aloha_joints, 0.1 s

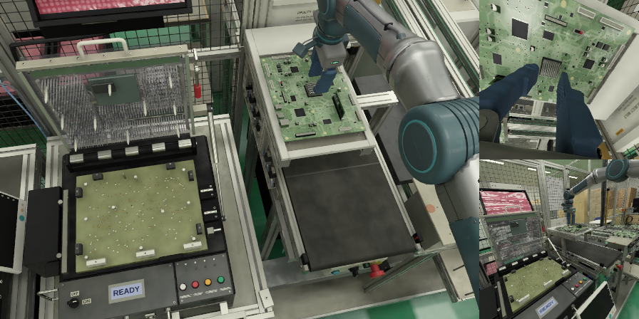R joints -2 70 35 -4 68 94, 830 10 1108, 11 -6 -99, 99 -1 11, 36. Torso joints 395. Camera 219 367 1841, 47 -14 -87, -19 -98 5
[-0.031, 1.229, 0.610, -0.066, 1.194, 1.632, 0.40, 0.395]

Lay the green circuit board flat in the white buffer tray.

[-0.032, 1.150, 0.657, -0.065, 1.228, 1.630, 0.85, 0.395]
